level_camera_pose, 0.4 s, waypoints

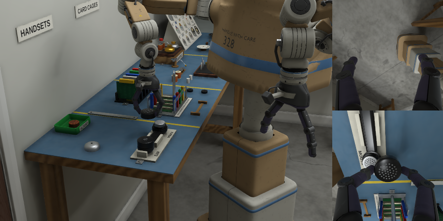R -78 661 1510, 0 100 0, -93 0 37, 50, tips 0 -33 145, 0 34 146. L 280 488 938, 0 100 0, -57 0 82, 126, tips 0 75 146, 0 -74 147. Base. Camera 754, -1 40 92, 100 2 0
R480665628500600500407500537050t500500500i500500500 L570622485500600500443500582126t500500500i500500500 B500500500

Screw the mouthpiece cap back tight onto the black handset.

R490665624500600500402501480035t500525492i500463487 L570622484500600500443500582126
